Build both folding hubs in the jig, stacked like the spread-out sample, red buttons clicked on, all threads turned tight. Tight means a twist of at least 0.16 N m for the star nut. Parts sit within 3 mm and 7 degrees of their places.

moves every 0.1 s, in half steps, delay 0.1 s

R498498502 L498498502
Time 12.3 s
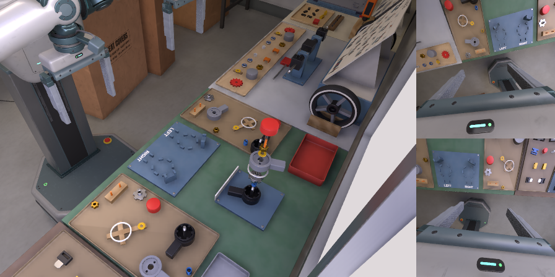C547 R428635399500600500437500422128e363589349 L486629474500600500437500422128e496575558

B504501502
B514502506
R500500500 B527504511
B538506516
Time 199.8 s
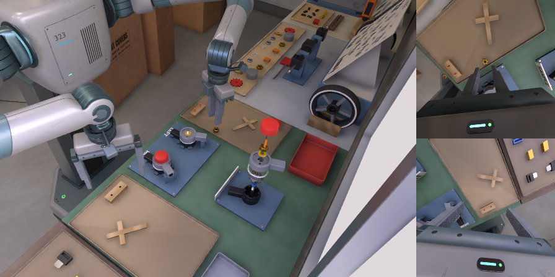C547 R443675372500600500406500467128e372602325 L513693450499600500550500414035e529606531

L503540505e503518496
L500520502
hold
L498502500
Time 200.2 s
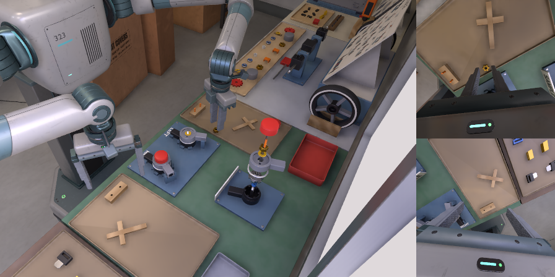C547 R443675371500600500406500467128e372602325 L515701451500600500552500415035e530609531

hold
hold
hold
L503504505500500500491
L509512508
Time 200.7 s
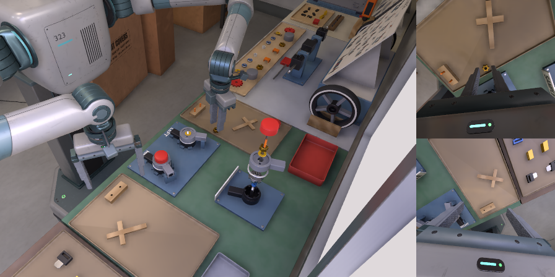C547 R443675371500600500406500467128e372602325 L515702451500600500552500415035e530610531

L509524508
L507530507
L503528505
L500520502
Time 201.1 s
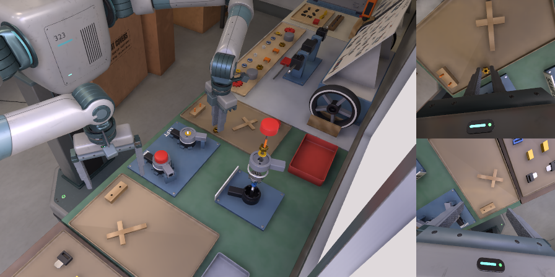C547 R443675371500600500406500467128e372602325 L516705451500600500552500415026e530611531

hold
hold
hold
L500498502500500500489
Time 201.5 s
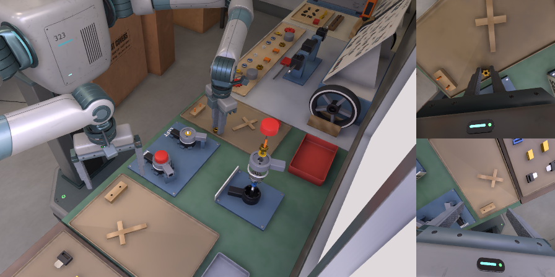C547 R443675371500600500406500467128e372602325 L516707451500600500552500415026e530613531

hold
L500498502
hold
hold
L498498502500500500492
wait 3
L498484502
L498464502
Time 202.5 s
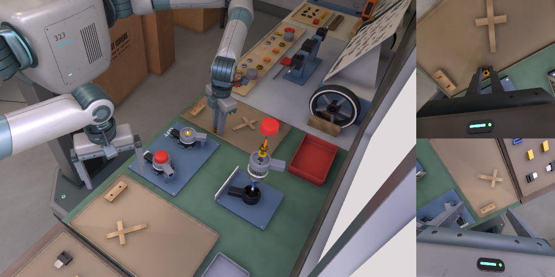C547 R443675371500600500406500467128e372602325 L516707452500600500552500415022e530613531

L498426500
L494396497e493442507
L476386486
L452402474500498500500
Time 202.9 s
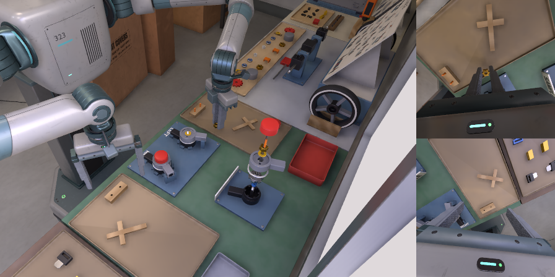C547 R443675371500600500406500467128e372602325 L516699451500600500553500415022e530609532

L419434454500496500500
L397464438500494500500
L390488433500494500500
L395502435500494500500e489488397
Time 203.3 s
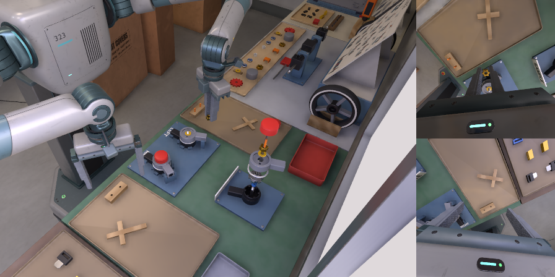C547 R443675372500600500406500467128e372603325 L507686446500600500554500416022e528601526

L417512451
L441518468
L465518482500498502500
hold
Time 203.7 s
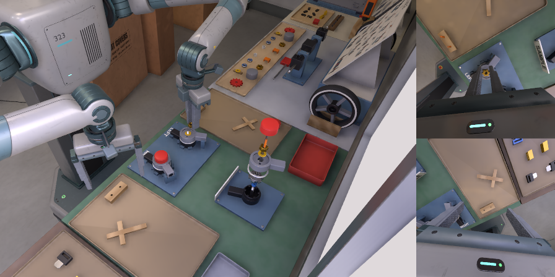C547 R443675371500600500406500467128e372602325 L492688437501600500556500417022e527599511

L492506497
hold
hold
hold
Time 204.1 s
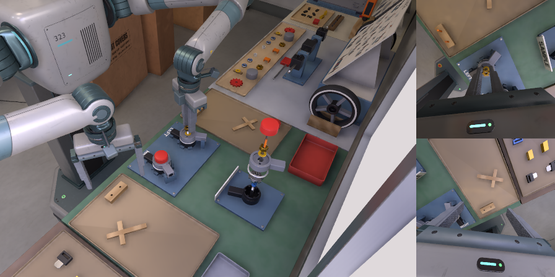C547 R443675371500600500406500467128e372602325 L490689435500600500557501418022e526600509

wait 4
L501500504
L501502504
L499506504
L500512502
L498516502
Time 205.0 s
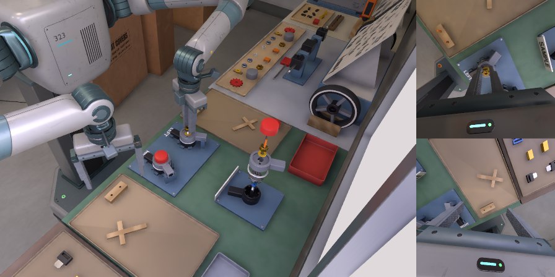C547 R443675371500600500406500467128e372602325 L490690436500600500557500418022e527601509

L500514502
L500510502
hold
hold
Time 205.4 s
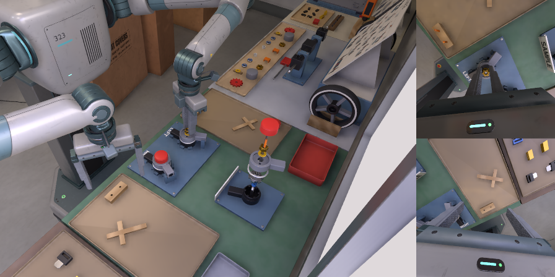C547 R443675371500600500406500467128e372602325 L490692435500600500557500418022e527602509

L500500502
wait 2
L500500500500546500500
L500500498500592500500
L501500494500630500500e503512496
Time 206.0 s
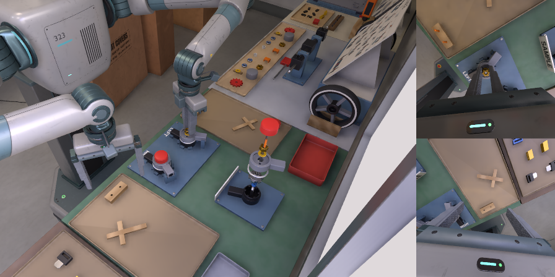C547 R443675371500600500406500467128e372602325 L490692435500600500548500412022e527603509

L499500494500646500500
L499500494500654500500
L497500493500658500500e500512490
L495500495500660500500
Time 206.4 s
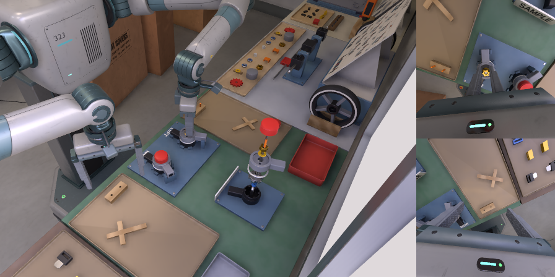C547 R443675371500600500406500467128e372602325 L491692434500600500484500401022e527604508

L493500495500660500500
L492500497500660500500e499508492
L490500498500662500500e499508492
L490500500500662500500e501508496
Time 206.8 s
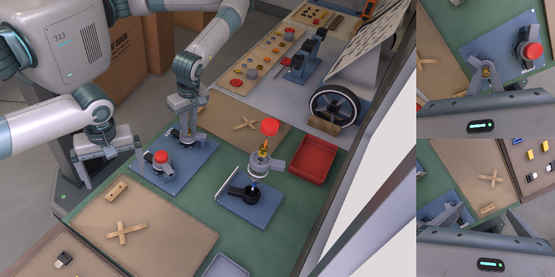C547 R443675371500600500406500467128e372602325 L490693433500600500415500447022e527606507

L489500502500662500500e501510496
L491500505500662500500e502512500
L491500507500662500500e500508498
L493500507500662500500
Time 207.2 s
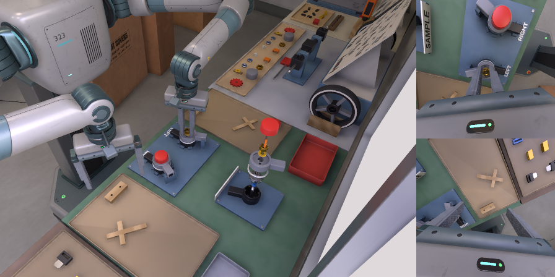C547 R443675371500600500406500467128e372602325 L488693433500600500405500531022e527607506

L492500509500660500500
L494500509500660500500
L496500511500660500500e501508504
L498500512500660500500
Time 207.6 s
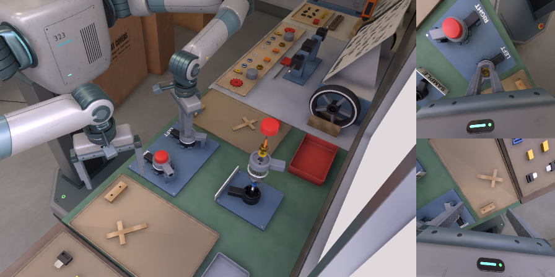C547 R443675371500600500406500467128e372602325 L487693434500600500462500592022e527608507

L500500510500658500500
L502500511500656500500
L505500509500654500500e503508509
L505500509500654500500e501502506
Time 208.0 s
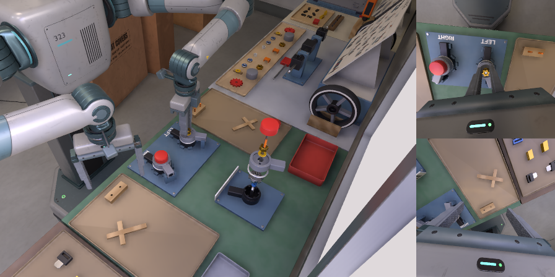C547 R443675371500600500406500467128e372602325 L487693435500600500544500590022e528609508

L507500507500654500500
L507500505500654500500
L508500503500654500500
L506500503500634500500
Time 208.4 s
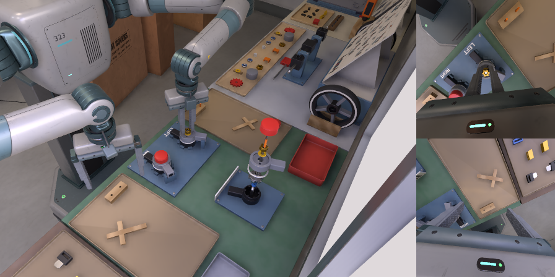C547 R443675371500600500406500467128e372603325 L489693436500600500598500518022e528610510

L504500503500590500500e502504502
L502500502500546500510
L500500502500518500507
hold
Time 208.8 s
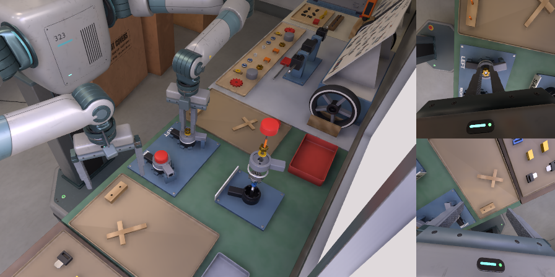C547 R443675371500600500406500467128e372602325 L489693436500600500596500471032e528611510

hold
L498498500
L497498493
L495498491
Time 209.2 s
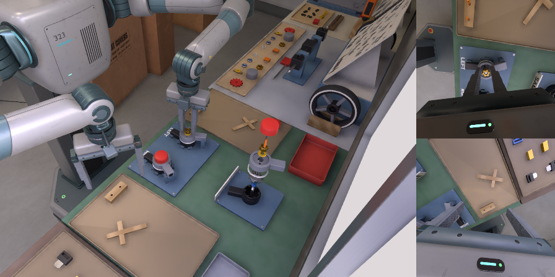C547 R443675371500600500406500467128e372602325 L489693436500600500595500468029e528610510

L495498491
L497498495500478500500
L498498500500434500500
L500498502500388500500e500498500
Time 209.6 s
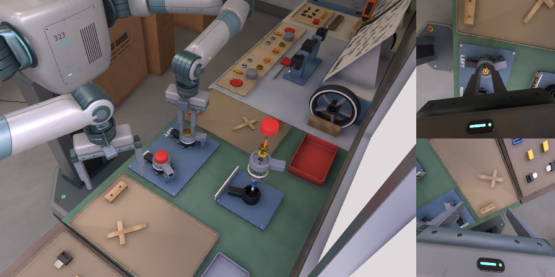C547 R443675371500600500406500467128e372602325 L489693434500600500598500478029e528611508

L500498502500360500500
L500498502500346498500
L500500502500342498500e499496496
L498500502500342498500
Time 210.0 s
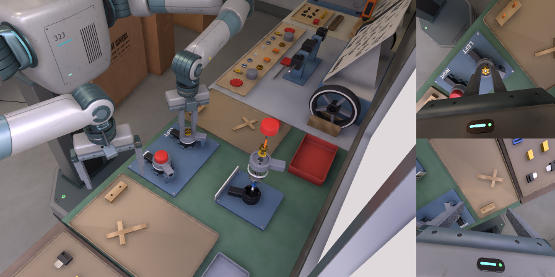C547 R443675371500600500406500467128e372602325 L489693434500600500590500544029e528610508

L498498502500342500500
L498498502498340500500e498496498
L500498502498340500500
L500498502500340500500e498492498
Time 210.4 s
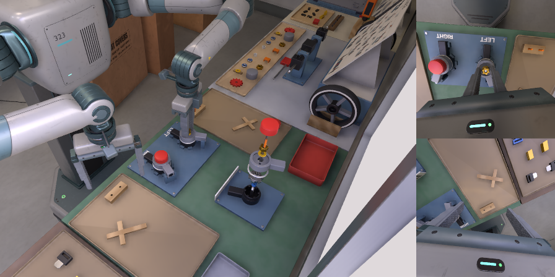C547 R443675371500600500406500467128e372602325 L489693434500600500526500596029e528610508

L500498502500340500500
L500498502500340500500
L500498502500340500500e498492498
L499498504500340500500
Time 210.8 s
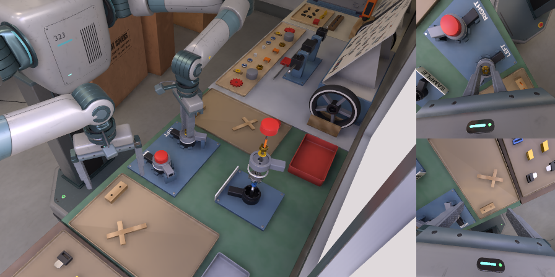C547 R443675371500600500406500467128e372602325 L489693434500600500444500583029e528608508

L499498504500340500500
L498498502500340500500e497492493
L500500502500342500500
L500498502500342500500
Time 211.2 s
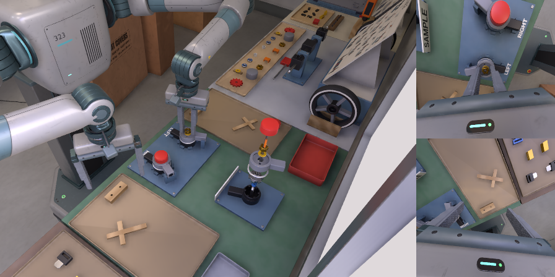C547 R443675371500600500406500467128e372602325 L489693435500600500401500512029e527607508

L500498502500340500500e498492498
L500498502500340500500
L500498502500340500500
L500498502500362500500
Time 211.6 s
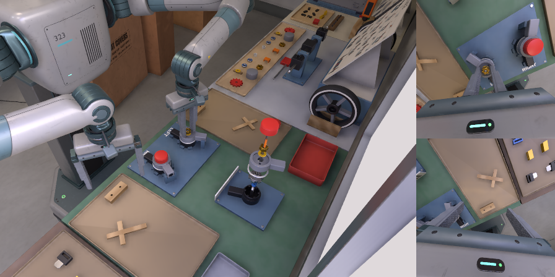C547 R443675371500600500406500467128e372602325 L489693435500600500426500433029e527605508

L498498502500406500500
hold
hold
hold
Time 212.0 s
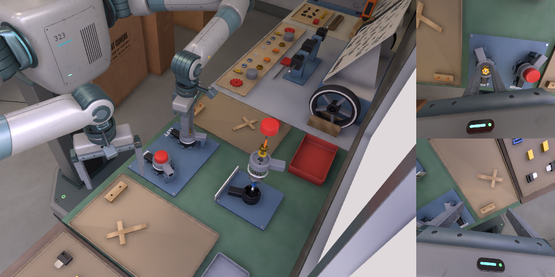C547 R443675371500600500406500467128e372602325 L489693434500600500468500405029e527605507

hold
hold
L500500502500500500486
hold
hold
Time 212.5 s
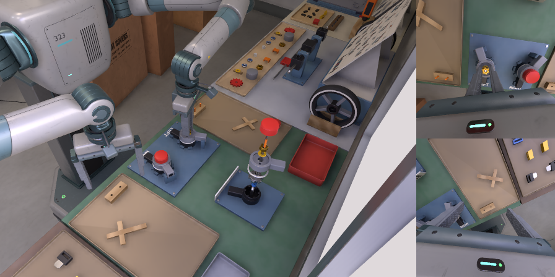C547 R443675371500600500406500467128e372602325 L489693434500600500469500405021e527605507

hold
L500498502500522500493e500496500
L500498502500566500500
L500500502500612500500
L500500502500642500500e502508500
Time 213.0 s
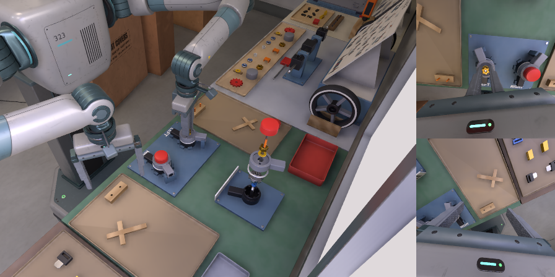C547 R443675371500600500406500467128e372602325 L489693434500600500459500409021e527605507

L500500502500654500500
L500500502500658500500
L500500502500660500500e503510505
L500500502500660500500
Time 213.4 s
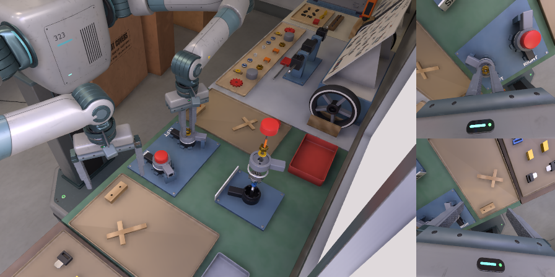C547 R443675371500600500406500467128e372602325 L489693434500600500407500463021e527606507

L500500502500660500500
L500500502500660500500e500508498
L500500502500660500500
L500500502500662500500
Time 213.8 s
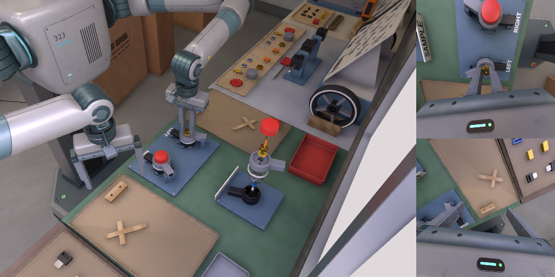C547 R443675371500600500406500467128e372602325 L489693434500600500417500556021e527608508

L500500502500662500500
L499500504500662500500e502508502
L497500504500660500500
L497500504500660500500
